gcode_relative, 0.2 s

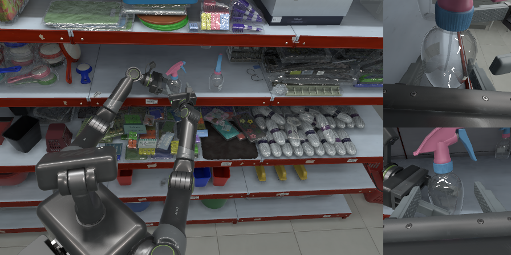R 729 281 1278, 54 84 -5, 84 -55 0, 86. L 750 318 1228, 62 -69 -37, -75 -66 -1, 66. Camera -98 -420 2168, 55 40 -73, 64 -76 7

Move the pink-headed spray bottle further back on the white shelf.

T1 G91 G1 X-7.3 Y-22.1 Z4.5 A-3.7 B2.1 C1.1 S86.0
T2 G91 G1 X0.0 Y-0.1 Z0.0 A0.0 B0.0 C0.0 S60.6
